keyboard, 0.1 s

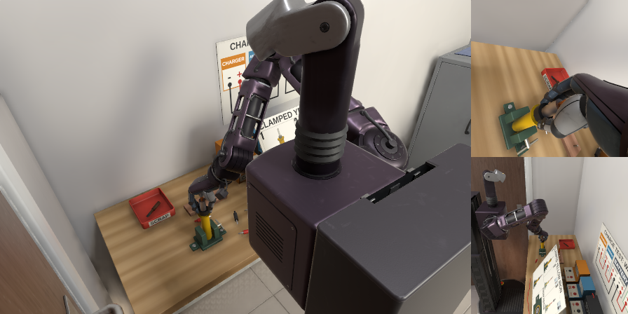R -116 574 579, 0 100 -1, -94 0 35, 17, tips 10 24 104, 22 54 106, 6 54 105, -8 36 47, -18 35 43. Base. Camera 697, -3 58 82, 100 6 0

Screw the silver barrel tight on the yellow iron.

> e6 x15
